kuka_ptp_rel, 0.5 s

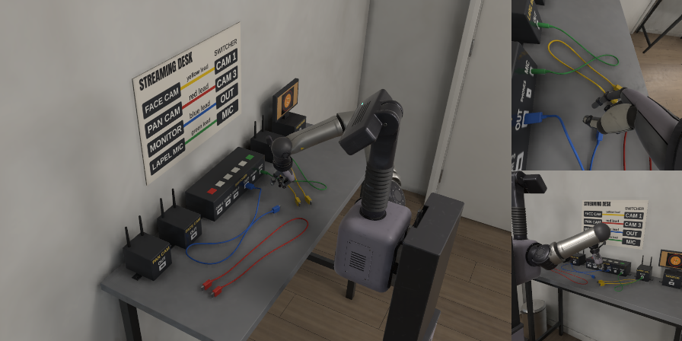R joints 140 52 38 114 97 80 8, 476 -240 83, 54 15 -83, -55 -68 -49, 4, tips 18 34 104, 18 67 105, 4 34 54, -8 32 49. Torso joints 755. Base. Camera -260 1089 1164, 43 -71 -56, -85 -52 0

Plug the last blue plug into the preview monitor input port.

PTP_REL {A1 -7.78, A2 -15.17, A3 2.85, A4 -9.96, A5 15.04, A6 5.47, A7 27.88}
